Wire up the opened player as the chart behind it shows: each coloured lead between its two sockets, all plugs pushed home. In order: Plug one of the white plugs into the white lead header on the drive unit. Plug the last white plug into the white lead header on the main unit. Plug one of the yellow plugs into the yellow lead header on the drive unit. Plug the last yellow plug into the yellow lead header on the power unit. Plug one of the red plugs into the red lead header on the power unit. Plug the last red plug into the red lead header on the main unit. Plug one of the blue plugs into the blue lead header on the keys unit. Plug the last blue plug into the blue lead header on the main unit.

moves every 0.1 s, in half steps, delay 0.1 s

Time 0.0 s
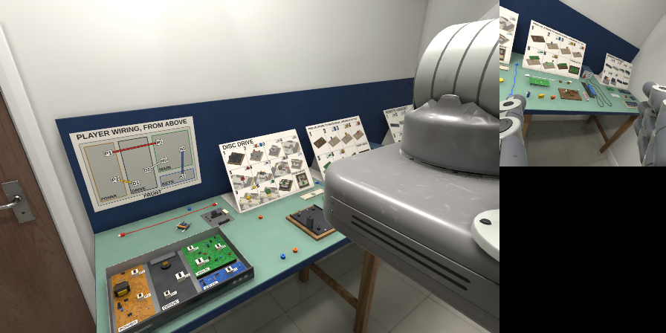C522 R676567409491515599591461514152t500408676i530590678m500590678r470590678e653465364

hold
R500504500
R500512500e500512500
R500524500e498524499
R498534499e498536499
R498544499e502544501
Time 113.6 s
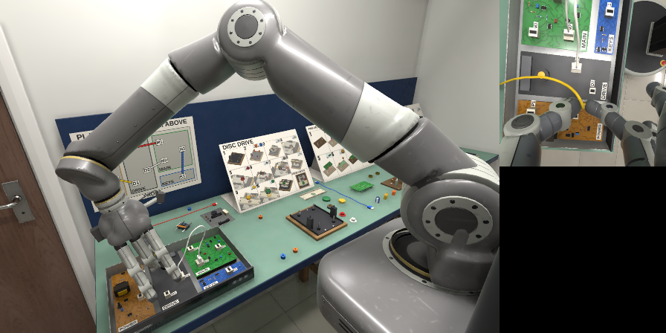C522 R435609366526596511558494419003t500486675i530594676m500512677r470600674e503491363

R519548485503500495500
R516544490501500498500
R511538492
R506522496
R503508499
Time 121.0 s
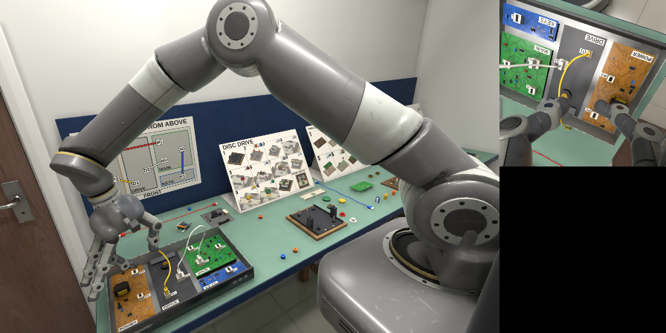C522 R426607372516598515430522432032t500470675i530625657m500526677r470625657e500490355

R487504536509570518500t500499501
R487504536509570518500t500502499i500499501m500495499r500499501
R487504536509572518500t500502500i500501499m500499501r500501500
R487504536507572517500t500505499i500500499m500494499r500498502
R487504536504570518500t500502501i500501499m500501501r500500499
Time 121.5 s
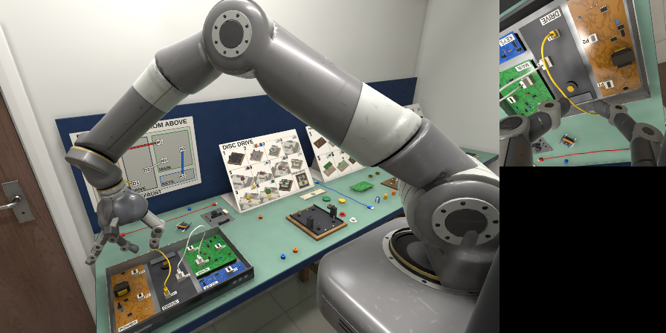C522 R422608382510598515401511495030t500471675i530623658m500525678r470625657e499491354

R486504538504570518500t500503500i500501499m500495499r500499500
R486502538504572518500t500499501i500504497m500501501r500503497
R485502535504572518500t500500501i500504496
R487504536503572517500t500501500i500503497m500501500
R487506536502570519500t500501500m500501500
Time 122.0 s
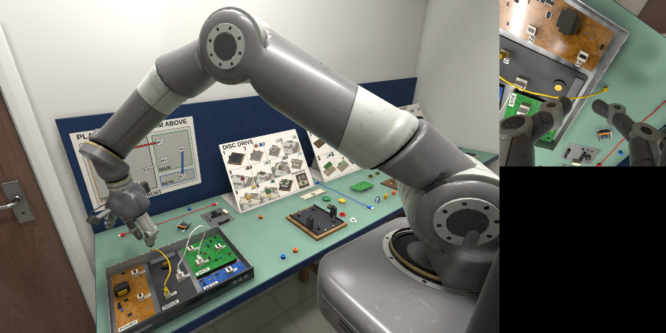C522 R417609392504599514420495560027t500473676i530624658m500523678r470621661e497493355

R487510534502570519500t500502500m500499500
R488516528500572518500r500505496
R488522523500572518500m500501500r500504497
R490530520498572517500t500501500m500499500r500503497
R493534514497572519500
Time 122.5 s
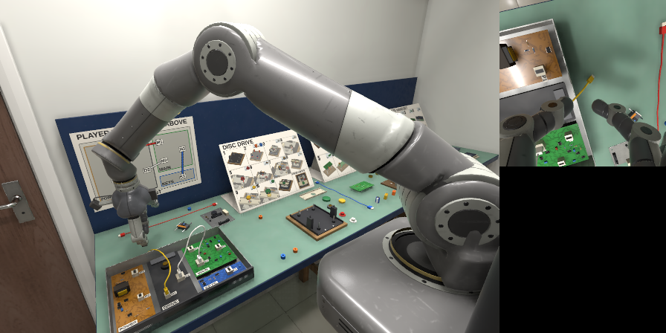C522 R414614400497599514479486597025t500475676i530625657m500523678r470624657e494497355

R493536514497570519500t500504499i500498502m500495499r500499500
R493534514496570518500t500502500i500500501m500498500r500502498
R491530513496566516500t500504499i500499501m500496499
R494528513496558513500t500499500i500500499m500501501
R496522509496542512500t500499500i500501499r500505496
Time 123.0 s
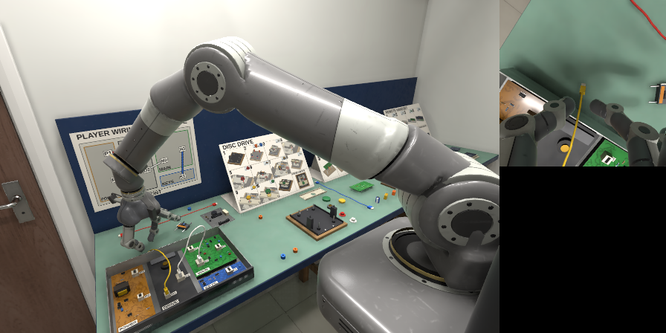C522 R411623404491599514545491589018t500478676i530623658m500519677r470621661e491502353

R497514505498528508500i500504496
R499506502500514504500
Ri500504497r500501499
hold
Ri500502498
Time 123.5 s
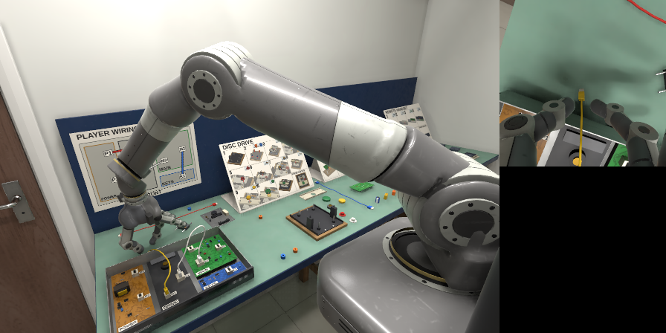C522 R411626405489598515561495579021t500477676i530624658m500521678r470625657e489504352

R500502500499500502500m500499500
R500512500500502504500t500501500
R502524501500502509500
R502528501500502509500
R503524504501502507500
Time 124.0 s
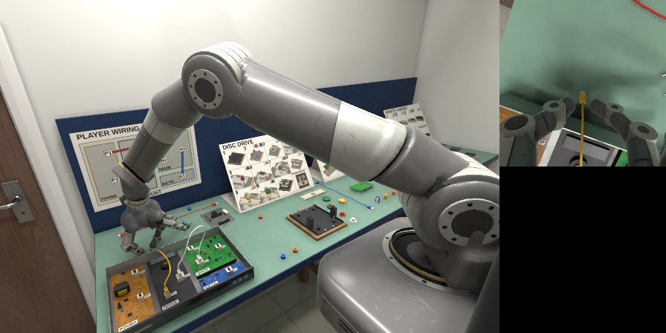C522 R411629405485598514562498579019t500477676i530625656m500520678r470625657e490504353

R501520503
R499518502
R499510502
hold
hold
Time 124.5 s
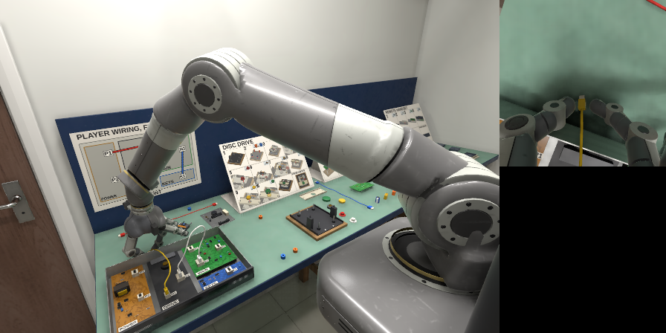C522 R410634406483597515562499578019t500478676i530625656m500520678r470625657e489506354

Rt500504500m500495500
hold
Rt500505500m500494500
R500500500t500504500m500494500
Rt500504500m500494500
Rt500501500m500498499
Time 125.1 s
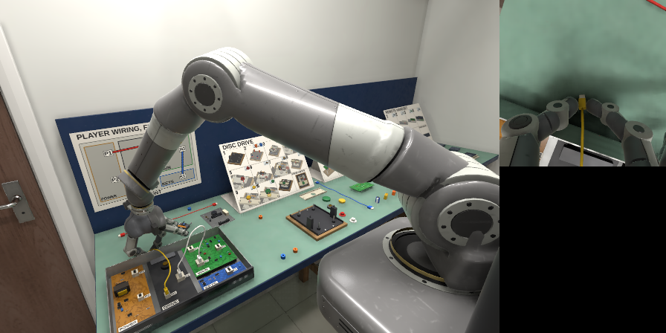C522 R411634406483597515562499578009t500482676i530625656m500514679r470625657e489506354

Rt500507497i500496504m500487494r500497502
Rt500515493i500493506m500476487r500494505
Rt500520490i500493506m500469483r500493506
Rt500519491i500492506m500471484r500492506
R501496498i500492506m500470484r500492506
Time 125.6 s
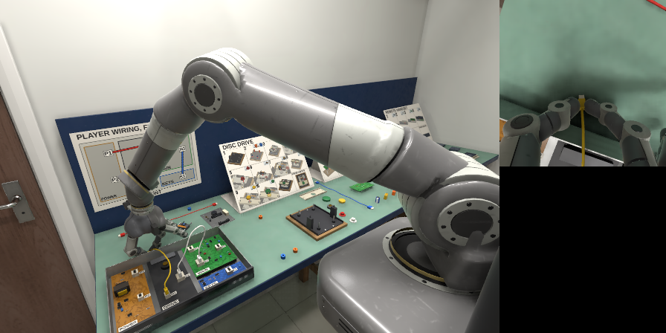C522 R411634406483597515562499578004t500485675i530619662m500512678r470620661e489506354

R503482499i500492506r500492506
R504466497i500492505r500492505
R504460497i500492505r500492505
R504464497i500492505r500492505
R503480499i500492505r500492505
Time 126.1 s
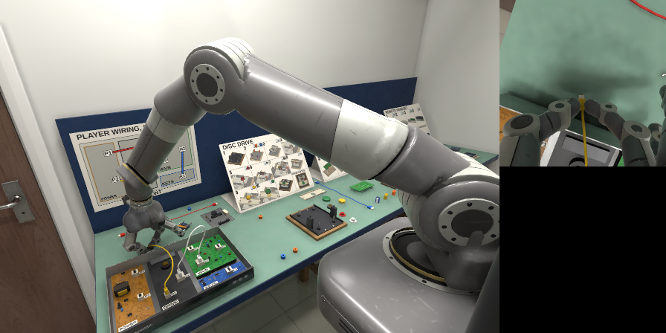C522 R411628406483597515562499578003t500485675i530607670m500512678r470607670e491502353

hold
hold
R502486487497490496500
R504466473496480491500
R509446460495470488500
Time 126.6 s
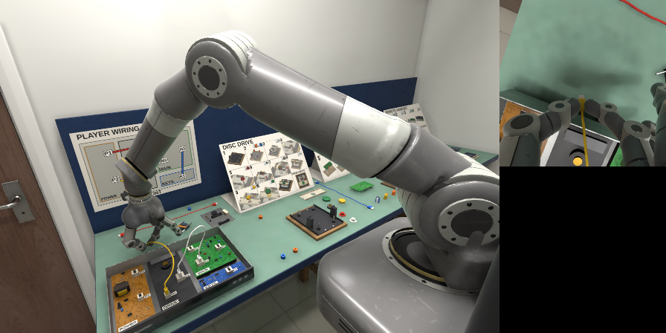C522 R411624404484598514560499580003t500485675i530600675m500512678r470599675e492500352

R511438447494462486500
R511442443494458481500
R509452442497456479500
R506468443501456476500
R505482445503458472500
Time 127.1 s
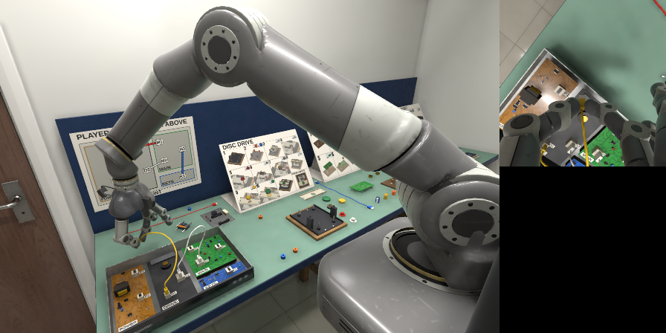C522 R414610391494600506528496596003t500485675i530599675m500511678r470599675e496492349

R506492447504458470500
R505498449505458469500
R505498449505460469500
R505498449503462468500
R505500449499462466500
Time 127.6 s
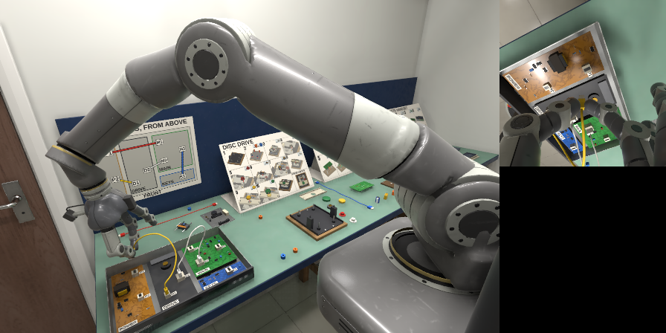C522 R416607376517598512487490599003t500485675i530599675m500511678r470599675e490498341

R505504449499462466500
R511520452505468467500
R518538455511474470500
R521552466515484479500
R520554479515492487500
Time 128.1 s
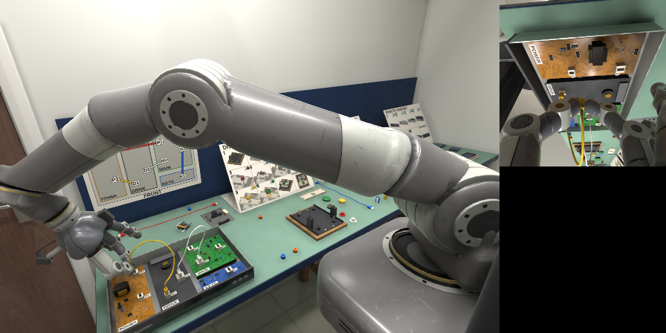C522 R420610363540588525454496589003t500485675i530599675m500511678r470599675e482512331

R514548489510498494500
R505540498
R500524500
hold
hold
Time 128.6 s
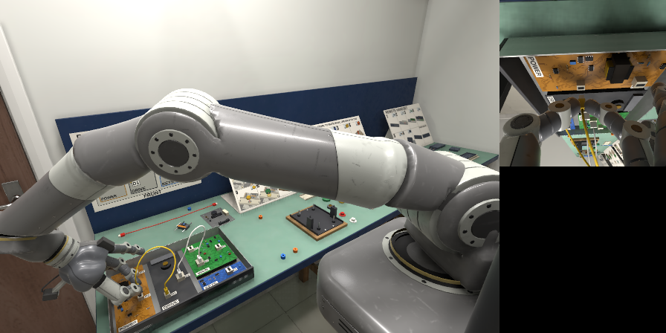C522 R422622361544584532451492587003t500485675i530599675m500511678r470599675e479520326

hold
hold
R496508498500496504500
R493516496498494508500
R499514497
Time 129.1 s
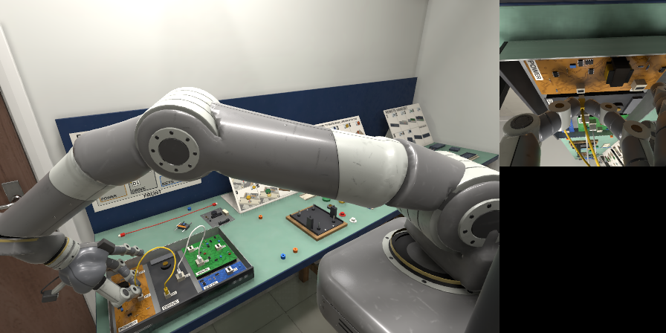C522 R422623360542585533450491586003t500485675i530599675m500511678r470599675e480519326

R505506503
R508504506
R506504505
R505506503
R502508501
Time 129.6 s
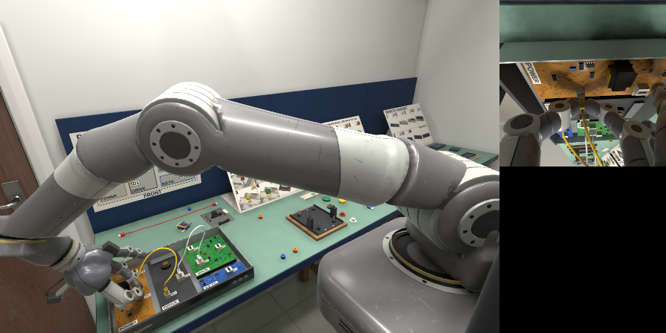C522 R423625361540585533449491586003t500485675i530599675m500511678r470599675e480518327

R500510500
R500512500
hold
hold
hold
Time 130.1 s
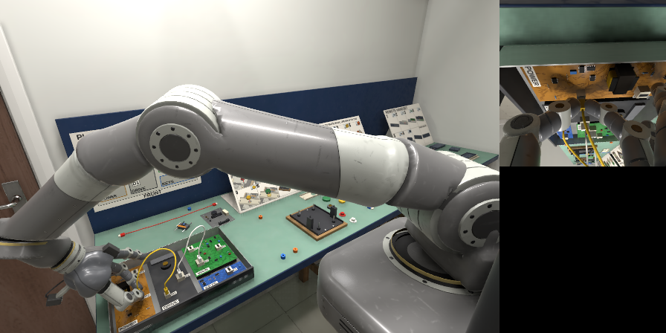C522 R423626361540585533449491586003t500485674i530599675m500512677r470599675e480519327

R502510501
R502514501
R502516501
R502514501
R502512501
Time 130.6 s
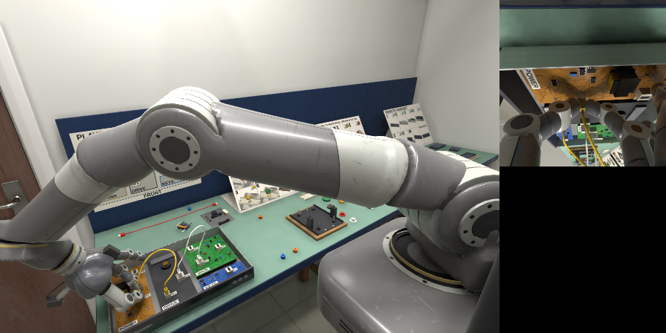C522 R423627361540585533449491586003t500485674i530599675m500512677r470599675e480519327

hold
hold
R501508503
R501504503
R501500503
R501498503
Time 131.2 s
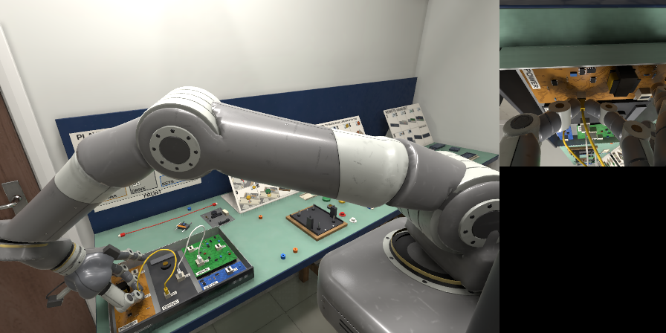C522 R423627361540585533449491586003t500485674i530599675m500512677r470599675e480519327

hold
R499498502
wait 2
R500500500
R500502500t500514494m500477488
Rt500505499m500492497
Rt500499500m500501500
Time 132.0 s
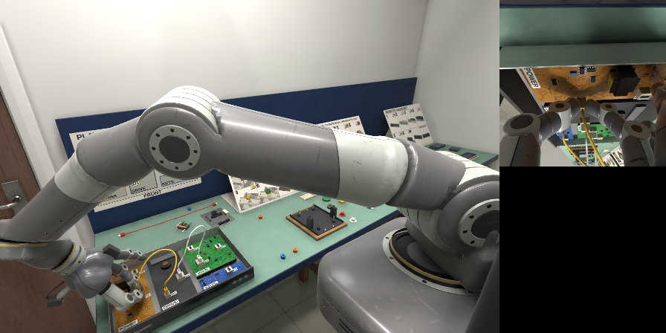C522 R423627361540585533449491586004t500484675i530599675m500512678r470599675e480519327

Rt500498500m500502500
Rt500497500m500503500
Rt500496500m500503500
Rt500494500i500512492m500506500r500512492
Rt500494500i500518488r500519488
Rt500498501i500519487m500504500r500520487
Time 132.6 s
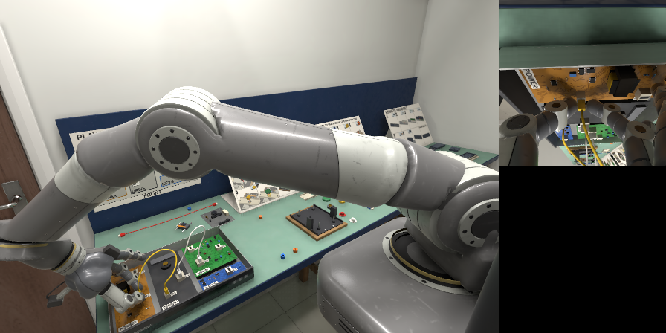C522 R423627361540585533449491586014t500479675i530602674m500517678r470601674e480519327

Ri500514490r500514490
R500496500t500499500i500508493m500502500
R498484499t500499500i500504496m500502500r500504496
R495468497t500496500i500503497m500504500r500503497
R486452493t500493500m500507500
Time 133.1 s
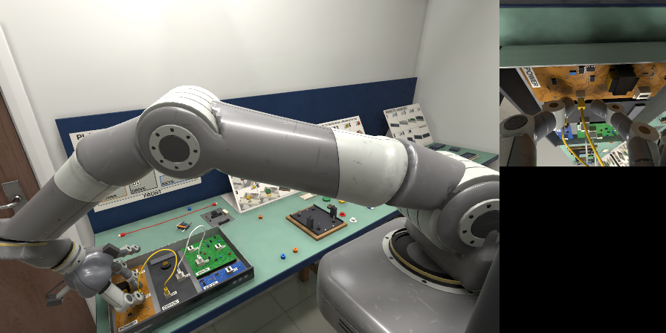C522 R422626361540585533449491586022t500476676i530622659m500521678r470622659e480518327

R480446490t500496500m500504500
R480452490t500492500m500507500
R486464493
R492480498
Rt500498500m500502500
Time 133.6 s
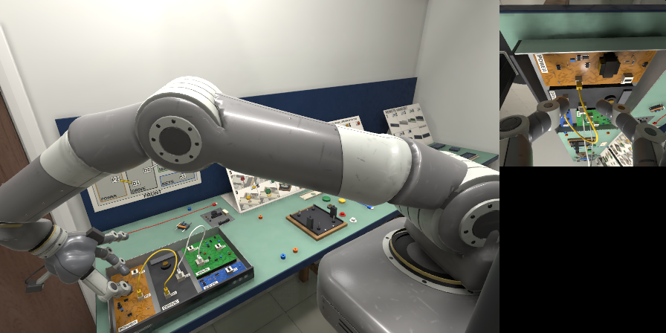C522 R418614358540586533449491586038t500468676i530624657m500530678r470624657e481516325

hold
R502500501
B501500500
B509500500
B523500500
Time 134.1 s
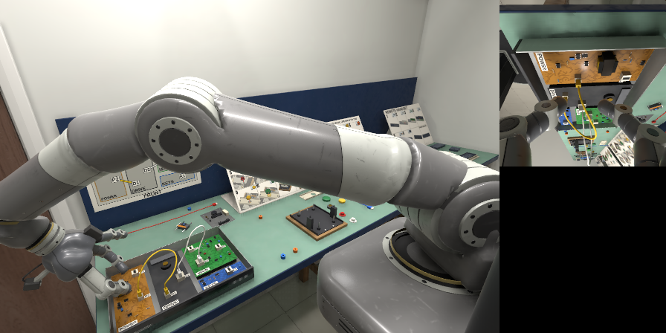C522 R418613358540585533449491586042t500466676i530624657m500532678r470624657e481516325

B537500500
B548500501
B553500501
B553500501
B547500501
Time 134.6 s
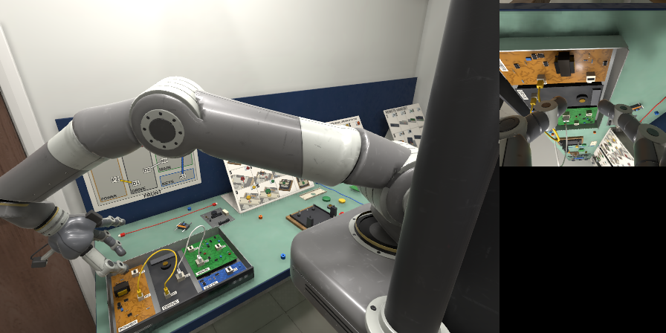C522 R407613376540585533449491586042t500466676i530624657m500532678r470624657e470516343

B537500500
B523500500
hold
hold
R502498496
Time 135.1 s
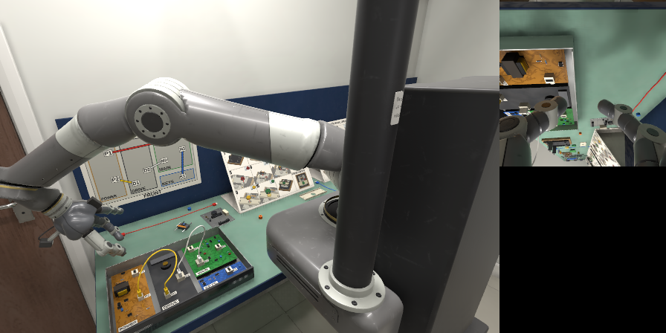C522 R398613391541585533449491586042t500466676i530624657m500532678r470624657e462516358

hold
hold
hold
hold
hold
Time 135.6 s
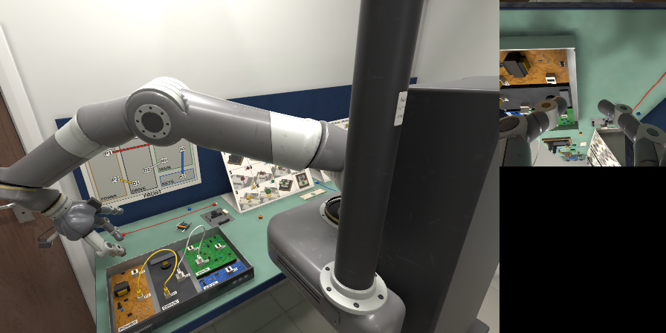C522 R399613390540585533449491586042t500466676i530624657m500532678r470624657e462516357

hold
Rt500494502m500506502
Rt500477506m500523505
Rt500459504m500543503
Rt500450498m500546498
Rt500464496m500534495
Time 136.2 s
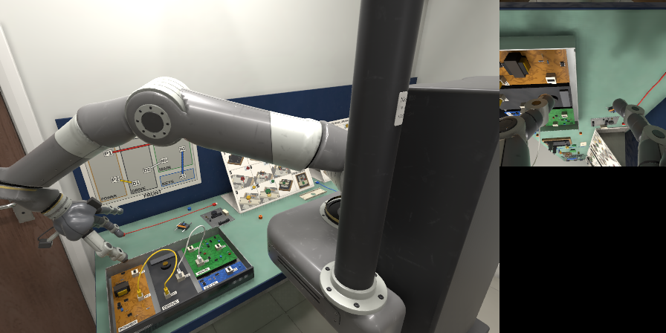C522 R399613390540585533449491586102t500439682i530624657m500564683r470624657e462516357

Rt500478495m500519496
Rt500490497
Rt500494498
Rt500499499m500498500
R496500509504510506500t500502501i500499501m500494502
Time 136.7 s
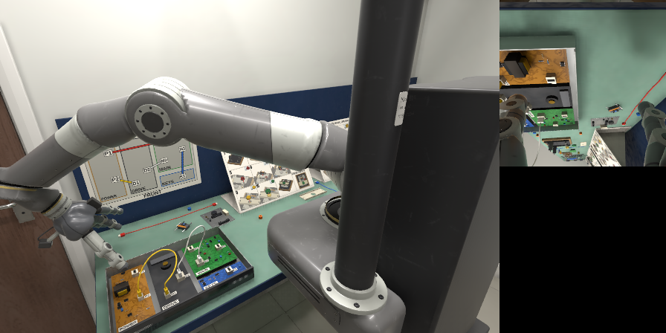C522 R399613390540585533449491586152t500409677i530624657m500590678r470624657e462516357

R487500521508522515500t500500499i500501500m500499499
R481498533513532522500t500507499m500493499
R477498542515540528500t500504501i500499501m500496501r500499501
R475498546515544532500t500500499i500499500m500500499r500501500
R475500546515546532500t500505499m500494499
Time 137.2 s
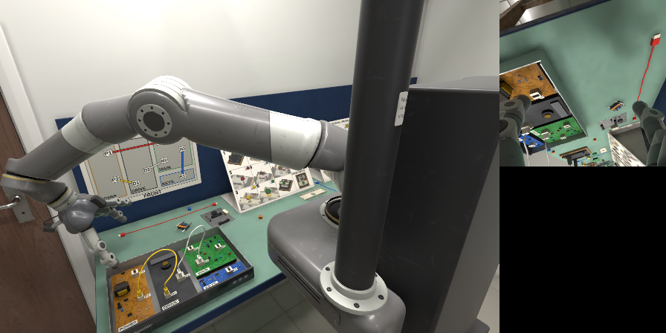C522 R394613398533589532478474594145t500414677i530623658m500583679r470624657e462516360

R474500543513548531500t500510499m500491499
R474504543511548532500t500510499m500489499
R476508544511546532500t500509500m500489500
R478512543509548531500t500507500m500488500
R479518541507548530500t500506500m500487500
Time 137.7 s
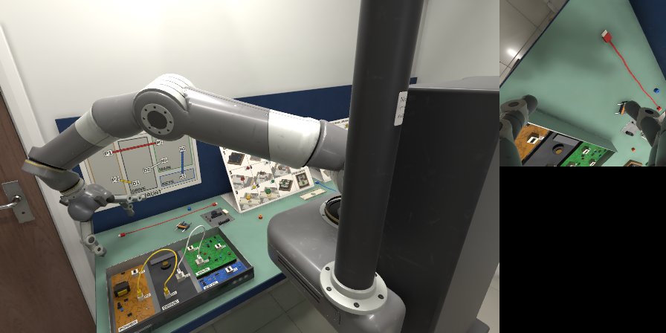C522 R387614410521593530530465588120t500425676i530619662m500569678r470624658e462516364

R478522543507548530500t500507499m500488500
R479524541506548532500t500507499m500488500
R480524539504548531500t500508500m500488500
R479524541503550530500t500509500m500488495
R479526541500550531500t500510500m500488489
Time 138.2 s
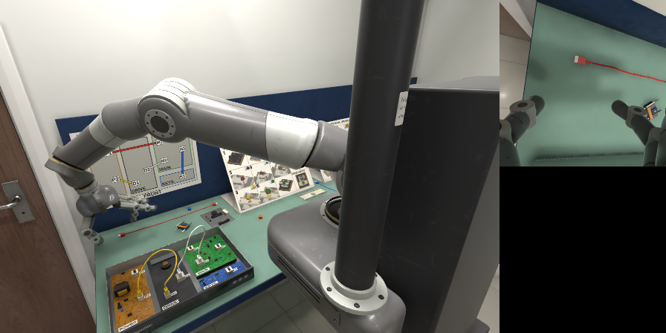C522 R381621421508596528576476561091t500435676i530619662m500550678r470624658e462518369

R480524539498546530500t500510500m500487483
R482524540498544526500t500510500m500489487
R481526538499532520500t500510499m500489493
R480530530500514509500t500511492m500497498
R488520519t500512488m500496500
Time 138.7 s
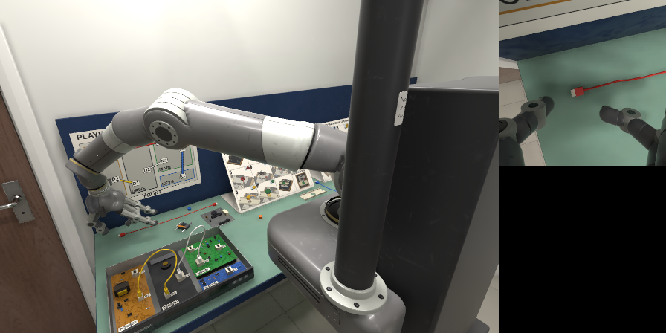C522 R375628432497596527596496527057t500449675i530619662m500530660r470624658e461523374

R496508509t500512484
Rt500512488
Rt500509493
Rt500505499m500498499
Rt500498504i500503497m500492497r500499501
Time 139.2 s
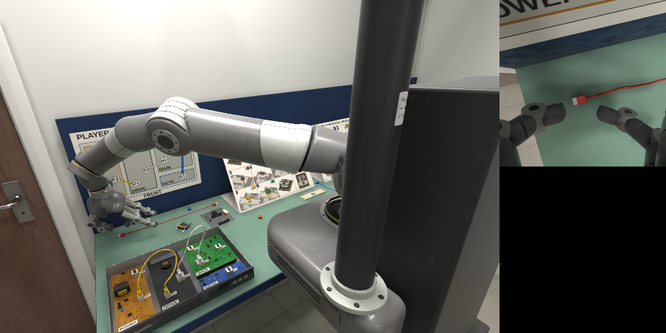C522 R374630433497596527596496527036t500468657i530619662m500528660r470624658e460528377

Rt500493504i500505495m500499500r500501499
Rt500503499i500506495
Rm500504502
Ri500505496r500502498
Ri500503497m500501500
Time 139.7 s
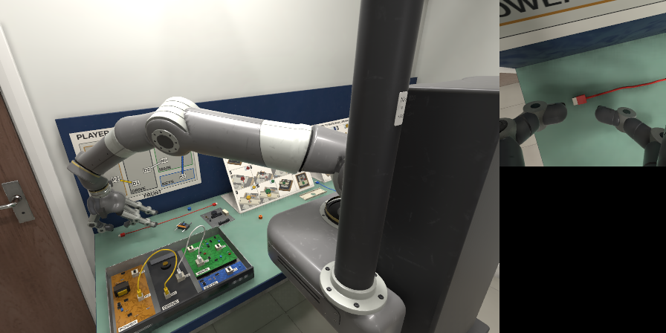C522 R374630433497596527596496527034t500469658i530623658m500526660r470623659e460528377

Rt500501500i500501499
hold
R500502500
R499518502
R497536505
R497540505
